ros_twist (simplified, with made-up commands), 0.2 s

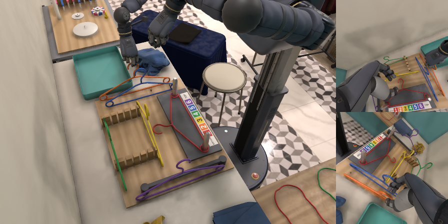R 528 -294 238, 2 -26 -97, 1 97 -26, 19, tips 15 30 125, 24 63 126, 6 64 125, -10 40 66, -22 39 59. L 455 -73 483, -19 -18 -96, -95 -21 23, 24, tips 15 -28 124, 23 -66 125, 6 -66 125, -10 -40 66, -21 -39 59. Base. Camera 752 750 1111, -23 -59 -77, -93 37 0

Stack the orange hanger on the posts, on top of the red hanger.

right_twist: {linear: {x: -0.004, y: -0.014, z: -0.056}, angular: {x: 0.00, y: 0.00, z: 0.00}}
right_gripper: {position: 0.013}
right_thumb: {thumb_x: 0.000, thumb_y: 0.028, thumb_z: -0.001}
right_index: {index_x: 0.000, index_y: -0.025, index_z: 0.000}
right_middle: {middle_x: -0.004, middle_y: -0.017, middle_z: 0.000}
right_ring: {ring_x: 0.000, ring_y: 0.000, ring_z: 0.000}
right_little: {little_x: 0.000, little_y: 0.000, little_z: 0.000}
left_twist: {linear: {x: -0.042, y: 0.014, z: -0.074}, angular: {x: -0.31, y: -0.81, z: -0.75}}
left_gripper: {position: 0.024}
left_thumb: {thumb_x: 0.000, thumb_y: 0.000, thumb_z: 0.000}
left_index: {index_x: 0.000, index_y: 0.000, index_z: 0.000}
left_middle: {middle_x: 0.000, middle_y: 0.000, middle_z: 0.000}
left_ring: {ring_x: 0.000, ring_y: 0.000, ring_z: 0.000}
left_little: {little_x: 0.000, little_y: 0.000, little_z: 0.000}
cmd_vel: {linear: {x: 0.000, y: 0.000}, angular: {z: 0.00}}
